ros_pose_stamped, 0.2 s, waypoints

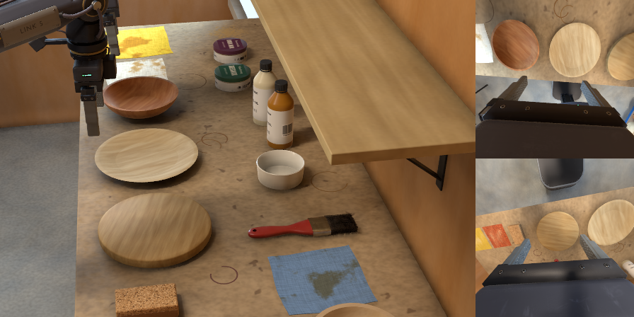R 428 -131 288, 0 0 -100, 8 100 0, 101. L 469 241 275, 7 0 -100, 0 -100 0, 110. Camera 491 -1422 975, 13 84 -53, 99 -16 -1
right_pose: {position: {x: 0.4278, y: -0.1309, z: 0.2878}, orientation: {x: -0.041, y: -0.999, z: 0.000, w: 0.001}}
right_gripper: {position: 0.1010}
left_pose: {position: {x: 0.4692, y: 0.2411, z: 0.2752}, orientation: {x: 0.999, y: -0.001, z: 0.036, w: 0.000}}
left_gripper: {position: 0.1100}

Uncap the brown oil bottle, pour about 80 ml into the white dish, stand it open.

right_pose: {position: {x: 0.4342, y: -0.1221, z: 0.2901}, orientation: {x: -0.115, y: -0.993, z: 0.000, w: 0.002}}
right_gripper: {position: 0.0950}
left_pose: {position: {x: 0.5118, y: 0.2341, z: 0.2501}, orientation: {x: 0.994, y: -0.001, z: 0.110, w: 0.001}}
